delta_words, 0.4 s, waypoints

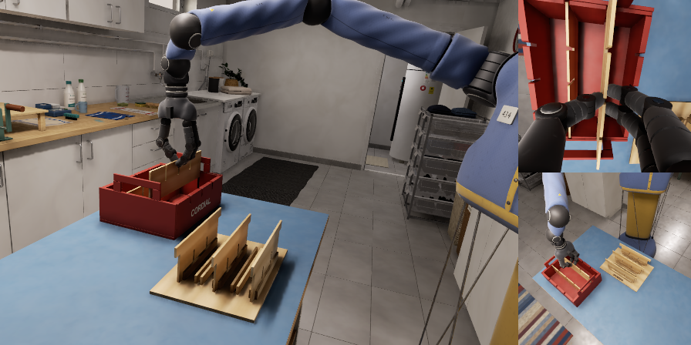R -204 296 1052, 7 100 -1, 96 -7 -28, 0, tips 0 -11 176, 15 10 178, -15 9 178. Camera 1330, 3 29 96, 99 -10 0

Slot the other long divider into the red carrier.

R down 56 tipaway 0t500519490i500485494m500485493
